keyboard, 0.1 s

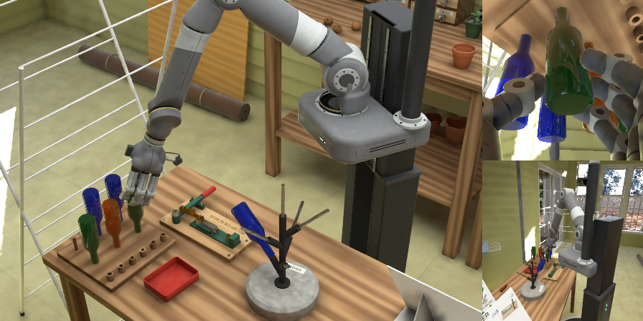R -352 1222 1581, -40 91 -10, 20 -2 -98, 40, tips 0 -28 174, 30 25 177, 0 36 179, -30 19 175. Base. Camera 1388, -2 58 82, 100 3 0

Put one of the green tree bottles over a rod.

> r14 s1 q1 x14
